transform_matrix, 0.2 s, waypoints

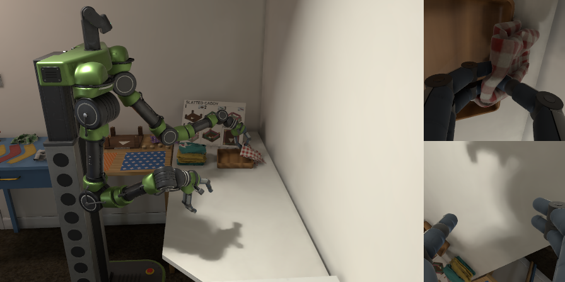R 444 -204 152, 36 34 -87, -70 -53 -49, 90, tips 0 -54 146, 12 53 147, -12 53 147. L 720 470 88, 36 -2 -93, 93 -7 36, 0, tips 0 5 141, 12 -8 144, -12 -9 144. Base. Camera 427 -1431 914, 5 92 -38, 100 -5 0
right matrix: 0.622 -0.697 0.357 0.444 -0.782 -0.525 0.337 -0.204 -0.047 -0.488 -0.871 0.152; gripper: 0.090; thumb: 0.000 -0.054 0.146; index: 0.012 0.053 0.147; middle: -0.012 0.053 0.147
left matrix: 0.074 0.931 0.356 0.720 0.997 -0.070 -0.024 0.470 0.002 0.357 -0.934 0.088; gripper: 0.000; thumb: 0.000 0.005 0.141; index: 0.012 -0.008 0.144; middle: -0.012 -0.009 0.144
base: 0.000 0.000 0.000

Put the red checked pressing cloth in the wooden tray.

right matrix: 0.622 -0.697 0.357 0.444 -0.782 -0.525 0.337 -0.204 -0.048 -0.489 -0.871 0.152; thumb: 0.000 -0.055 0.146
left matrix: 0.073 0.932 0.356 0.708 0.997 -0.069 -0.025 0.471 0.001 0.357 -0.934 0.080; thumb: 0.000 -0.013 0.131; index: 0.012 0.008 0.136; middle: -0.012 0.008 0.137
